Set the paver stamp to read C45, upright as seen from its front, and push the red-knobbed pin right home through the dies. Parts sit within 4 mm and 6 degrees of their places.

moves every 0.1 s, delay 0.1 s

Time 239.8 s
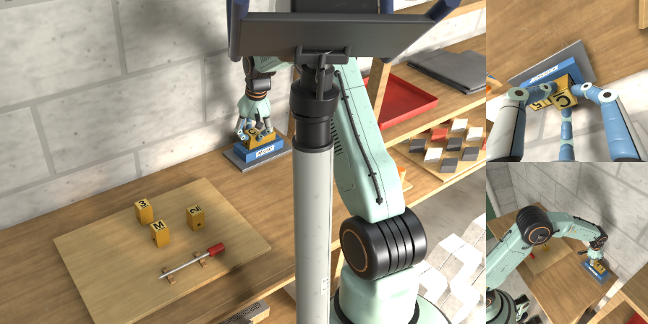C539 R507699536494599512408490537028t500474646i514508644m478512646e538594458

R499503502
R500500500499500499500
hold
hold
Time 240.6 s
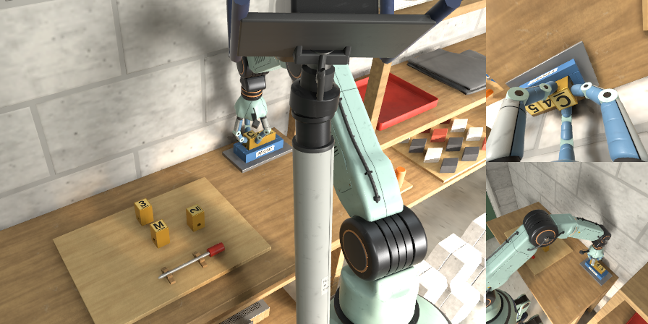C539 R506702538500600504407499537028t500474646i514508644m478512646e535601463

R500505500
R500504500t499515493i495496497m516484490
R500503500t500505498i498499499m505494497
Rt500499500i501501500m499500500
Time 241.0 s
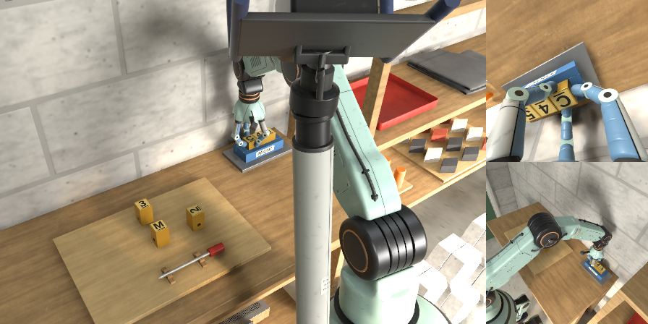C539 R506706538502600501407501537028t500474646i514508644m478512646e534604465

Rt500497500i503502500m497502500
Rt500495500i505502500m496502500
R500501500t500494500i511506502m495503500
Rt500496500i510506502
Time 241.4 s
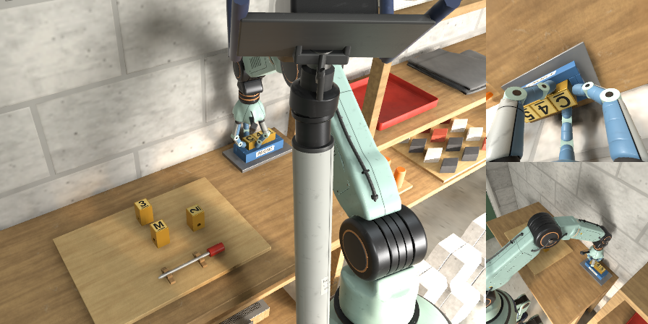C539 R506706538502600501407501537035t500471646i516510644m475514646e534604465

R500498500t500497500i510506502m496502500
R501489501500501500500i507504501
R504480505500503500500m499501500
R513476514501508501500
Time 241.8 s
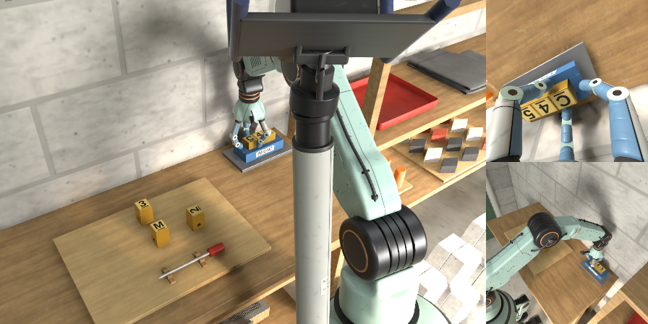C539 R506704538502600501407501538050t500466646i527516646m470517646e534603465

R522478523502514503500
R528487530503519504500
R531497533503521504500
R531506534502521504500
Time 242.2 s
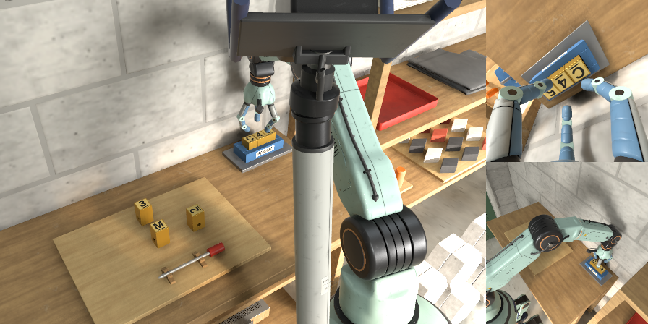C539 R514695547499600504417497555052t500466646i529517646m470517646e539603467

R529513532502519503500
R525523527502517503500
R519531519502513503500
R511531511502507501500
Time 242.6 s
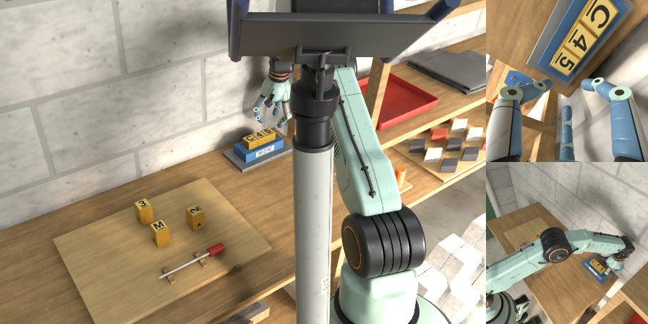C539 R526701562495600507437491577052t500466646i529517646m470517646e545613476

R503524503501502500500
R494514497
R488504492
R486500490
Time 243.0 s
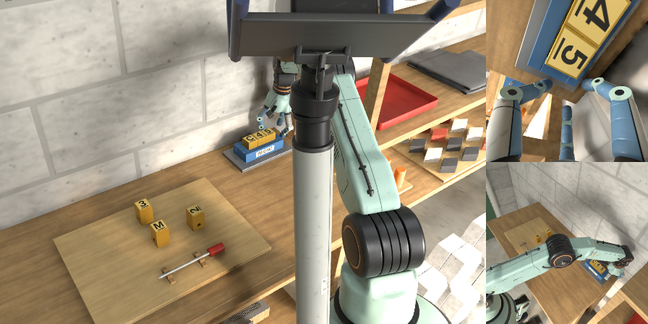C539 R528712564494599508442490581052t500466646i529517646m470517646e546619479

R485499490
R483500489
R479501485499501501500t500497501
R474501482
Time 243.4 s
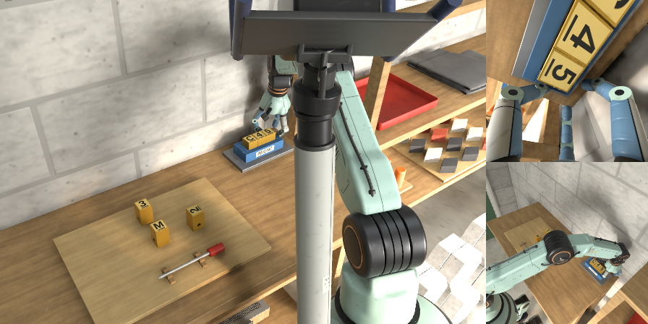C539 R525711562495599510440489580050t500468646i529517646m470517646e544616477

R470501479t500496501
R473502482
R477502485
R477502485
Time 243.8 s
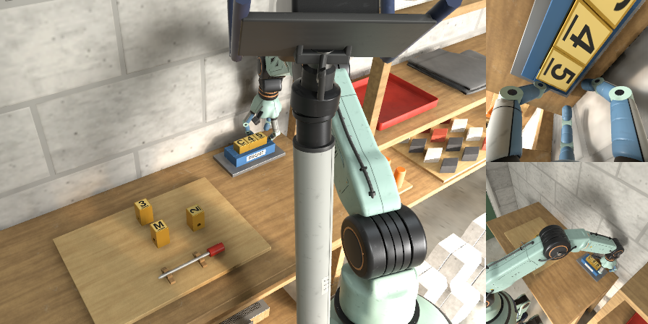C539 R517711556495599510440489579052t500466646i529517646m470517646e540613474

R476502484
R475502483
R475502484
R477502485
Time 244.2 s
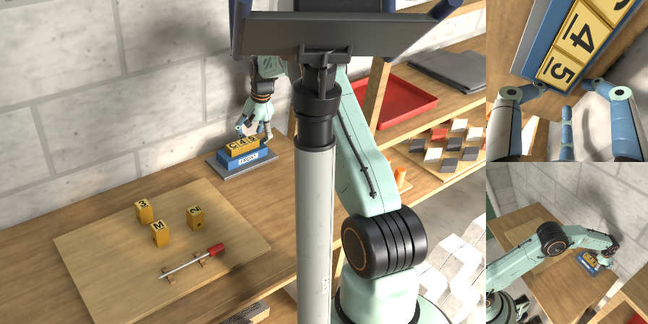C539 R511711552494599509439489579053t500465647i529517646m470517646e538610471

R479502486
R484502489
R488502492
hold
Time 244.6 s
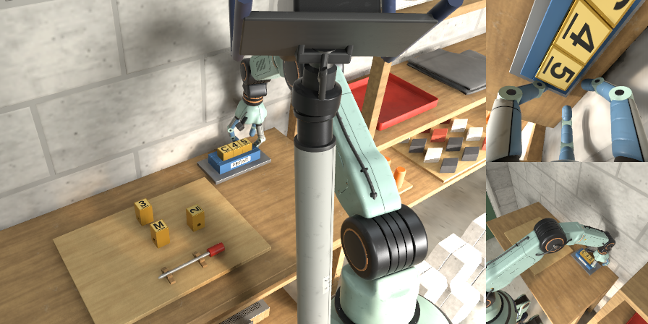C539 R506711548494599509439489579053t500464647i529517646m470517646e535609470

Rt500501500
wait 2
R496502498
R501501501t500502500
R505500503
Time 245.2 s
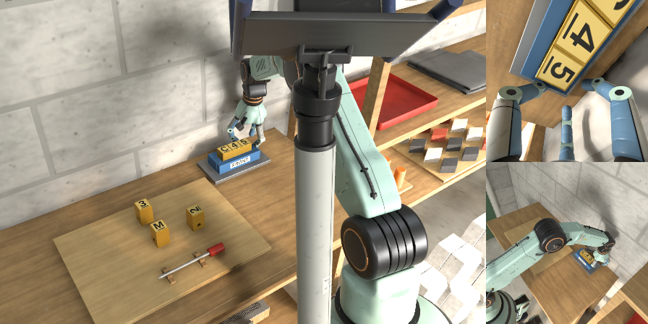C539 R506711548494599509439489579053t500464647i529517646m470517646e535609470

R507498505t500506500i496498500m504498500
R505492504
R501485499t500502500i498499500m502499500
R498476490500499500500t500507497i491495497m509495497
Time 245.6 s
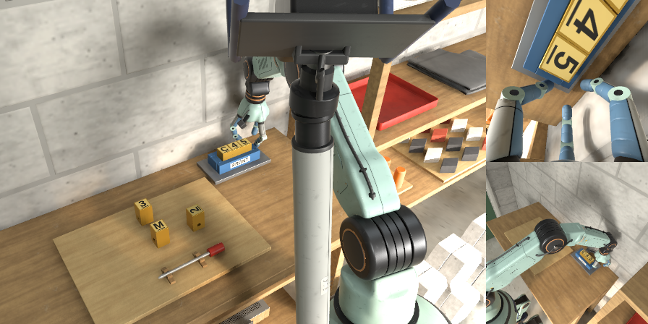C539 R508710550494599508441489580046t500469647i527516646m473516646e537609470

R495469481500496499500t500501500i500500501m501500501
R492472470499493499500m500500501
R491481460499492498500i503502502
R489491453499490498500t500498500
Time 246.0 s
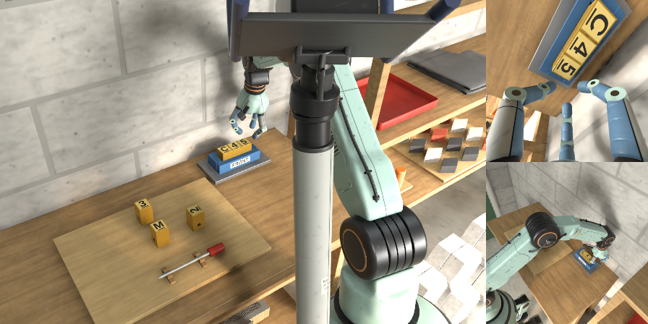C539 R506698541494599508437490577040t500472646i525514646m476514646e537599463

R488499449499489498500t500499500
R487504448498489498500
R487506447498489498500
R487506448498489499500
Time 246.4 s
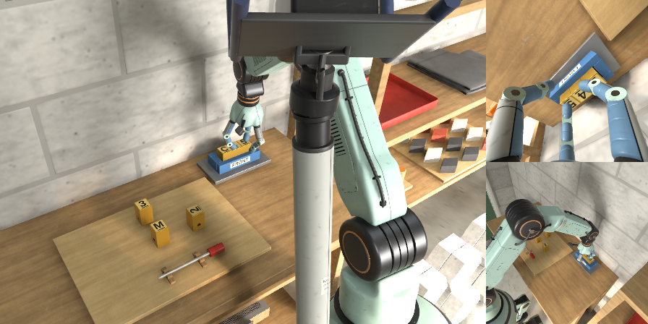C539 R502697519496600507425492566043t500470646i526515647m475515647e537587450

R487506447498489499500
R487506447498489499500
R487506448498489499500
R487506447499489499500
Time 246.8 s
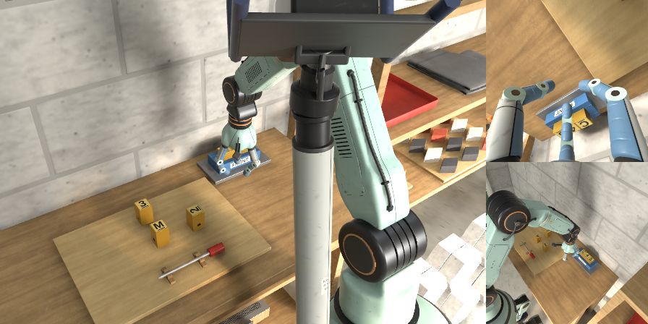C539 R497700496497600505415495553043t500470647i526515647m475515647e537581439

R488506449499489499500
R488506448498489499500
R487506448498489499500
R487506447498489499500
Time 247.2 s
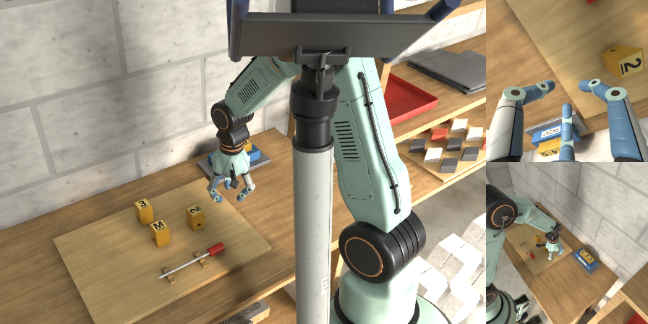C539 R492703473498600504407497538043t500470647i526515647m475515647e537576430

R488506449498490499500
R489505454498490499500
R490505460498491499500
R492504470498494500500
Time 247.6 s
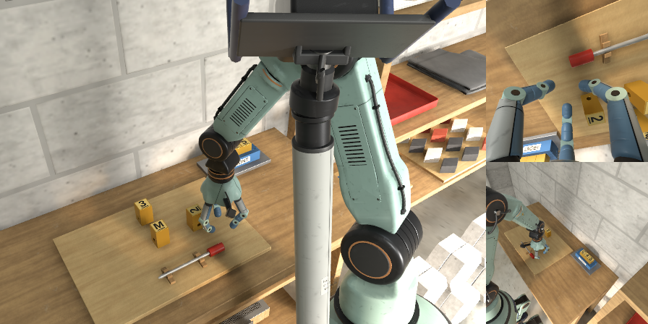C539 R488705450500600502402499522043t500470647i526515647m475515647e536574423

R496502482498497500500
R498501492499498500500
R499501497
R500502499
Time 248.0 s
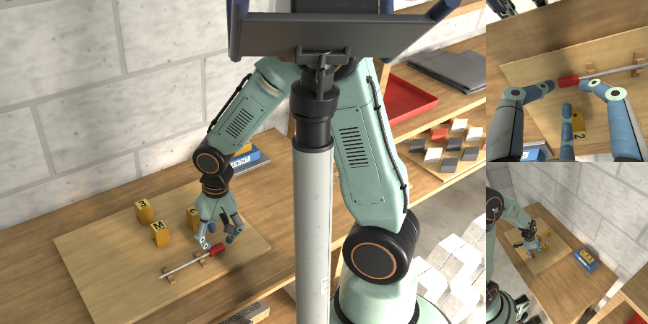C539 R486706441500600501401500516043t500470647i526515647m475515647e534574421

R500503500
R500503501
hold
hold
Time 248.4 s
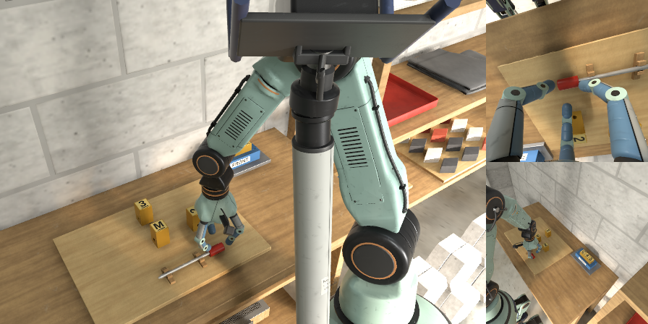C539 R486707440500600500401500515043t500470647i526515647m475515647e534574421

hold
R502506494500501500500
R503513489
R502516492500501500500
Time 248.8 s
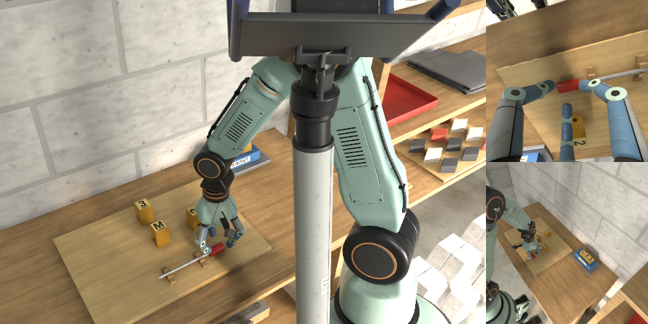C539 R487709439500600500401500516043t500470647i526515647m475515647e533575422

R500515498
R500510501
R499504502t500505500i495497500m504497500
R498501501
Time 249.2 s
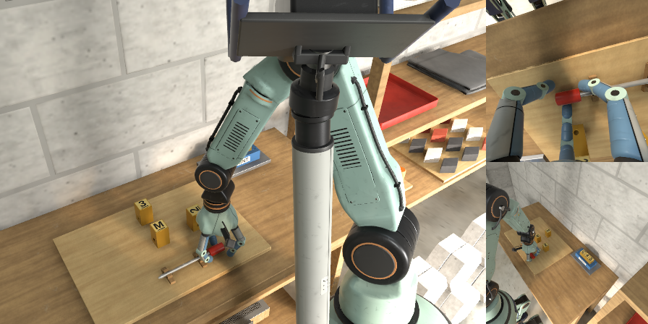C539 R487715438500600500401500517043t500470647i526514647m475515647e529577423

Rt500505500i495498500m505497500
R498500500t500505500i499501500m505497500
R498500500t500505500m502499500
R497500499t500505500m500500499
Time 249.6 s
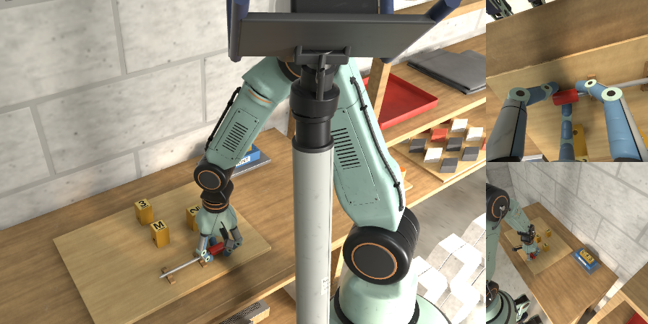C539 R486715438500600500401500517033t500476647i522511647m479512647e528577423

R497500499t500505500m499501500
Rt500505500
R498501500t500505500
Rt500505500
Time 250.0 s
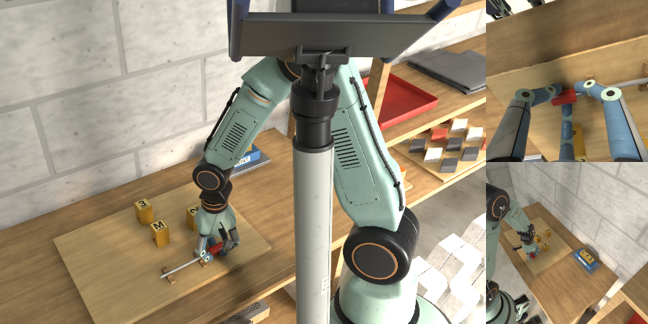C539 R486715438500600500401500517027t500482647i520510646m479512647e528577423

R498500500t500502498i497500499m505497498
Rt500505497i493498498m509495496
Rt500509495i488495495m514492494
R499497500t500508497i492497497m510494496
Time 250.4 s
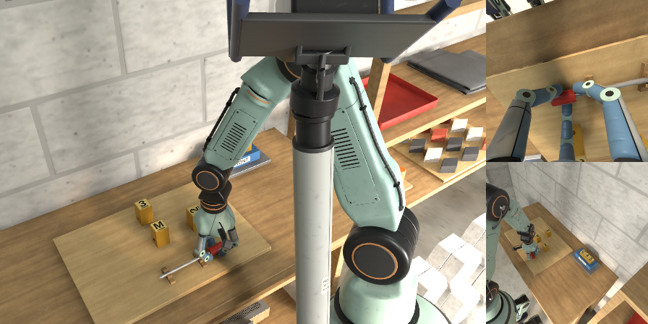C539 R485715437500600500401500517023t500484646i518508645m480511646e528578423

R499492500t500506497i495499498m508496497
R500489501t500507497i494498498m509495496
R500488501i493497497m511494495
R500491500t500505498i495498498m508494496
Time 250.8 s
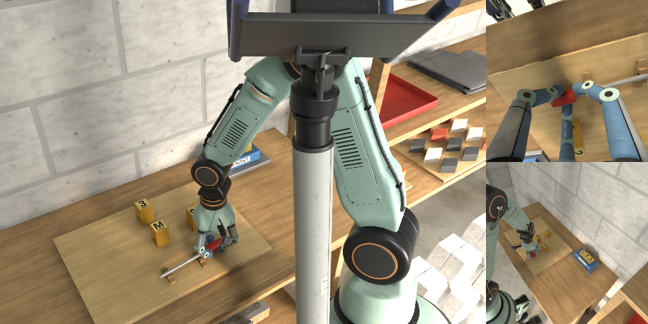C539 R485711438500600500401500517022t500485646i517508645m480512646e530576422

R500495500m508493496
R500498500t500506497i493497497m510492495
Rt500507497i492497497m511492495
Ri491496496m512491494
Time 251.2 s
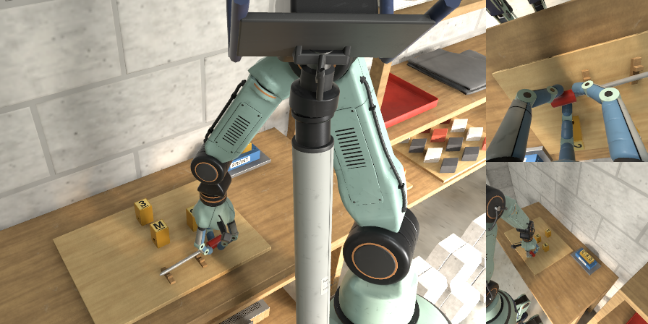C539 R485709438500600500401500517021t500485646i517508645m480512646e532575421

hold
R500499500i492497496
R500493500
R501485502
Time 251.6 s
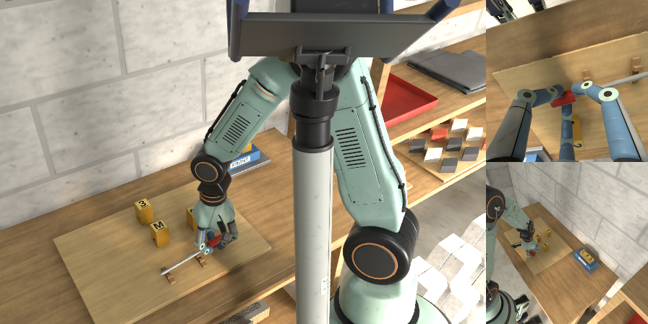C539 R485709438500600500401500517021t500485646i516507645m480511646e532575421

R505477508
R510473517
R516476529500501500500
R520483539
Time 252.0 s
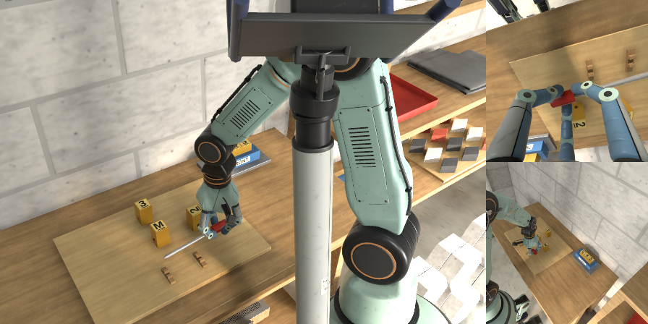C539 R488698443500600500401500517021t500485646i516507644m480511646e540572419

R523492544500501499500
R526497547500502499500
R527500548
R526500549501501499500
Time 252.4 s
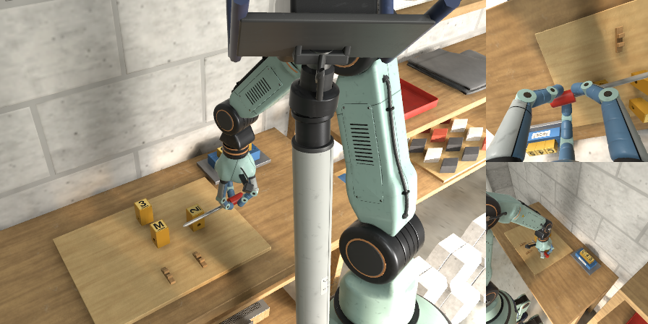C539 R498695463500600499402500519021t500485646i516507644m480511646e544571421

R526500548
R527500549501501499500i493498497m512490493
R527500548501502499500
R526500548
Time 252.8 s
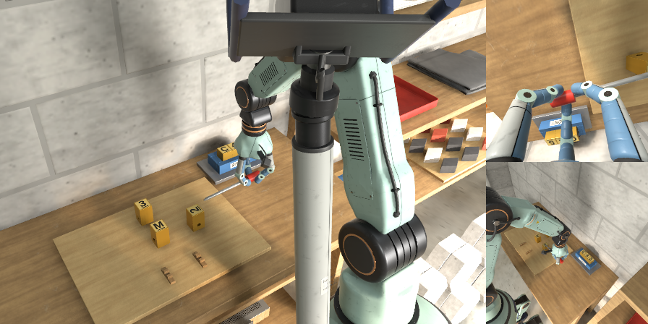C539 R509695485500600499402500521021t500485646i516507644m480511646e543574429

R527500549502501499500
R526500549502502499500
R527500549
R527501550
